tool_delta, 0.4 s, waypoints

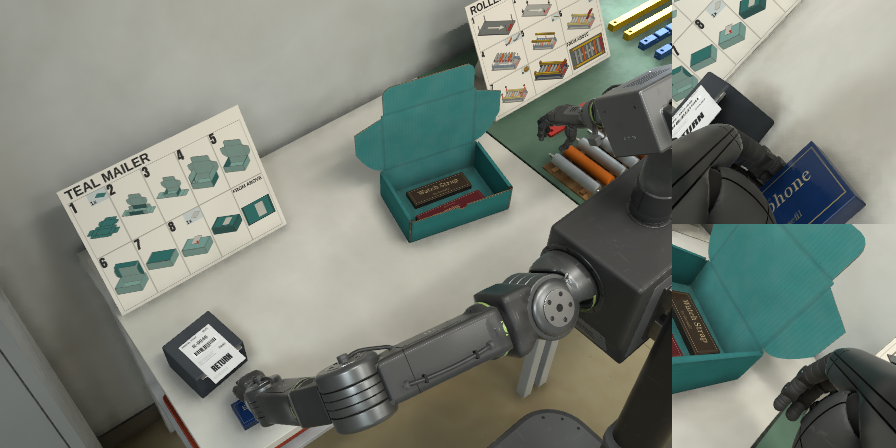R 421 1244 1277, -13 99 11, -77 -17 61, 36, tips 13 15 104, 17 63 106, 3 64 105, -11 64 102, -23 65 92. L -210 1378 724, 0 100 0, 51 0 -86, 53, tips 13 -8 105, 17 -76 108, 3 -72 105, -10 -73 102, -23 -73 92. Base. Camera 1391, -4 76 65, 100 5 0

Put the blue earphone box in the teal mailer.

R500500500500500500501t500500500i500500500m500500500r500499500l500500500 L527519417506500503485t500485498i500502499m500508499r500501500l500500499 B500500500
